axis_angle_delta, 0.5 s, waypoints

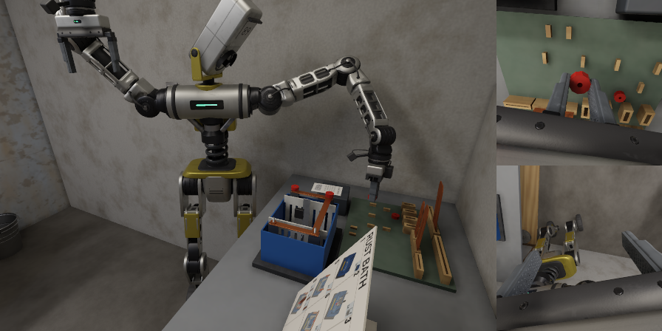R 314 -255 564, 0 0 -100, 0 -100 0, 110. L 245 570 134, 10 -1 -99, -83 55 -9, 25. Base. Camera 1059 177 601, -92 -4 -39, -3 100 -2

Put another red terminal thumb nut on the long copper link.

left position: 12.2 -5.5 4.5; rotation: -0.19 -0.68 0.71 5.3; gripper: 0.0
